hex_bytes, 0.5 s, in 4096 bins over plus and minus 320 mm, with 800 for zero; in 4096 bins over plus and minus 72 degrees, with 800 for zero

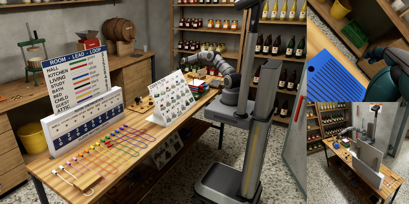R 162 743 1970, 0 100 1, -82 -1 58, 81, tips 12 -26 94, 18 104 94, 3 105 95. Base. Camera 823, -2 44 90, 100 4 0

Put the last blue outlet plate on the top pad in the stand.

8077E58DA80880A7F00007FF8218128007E08198057E5812800800800
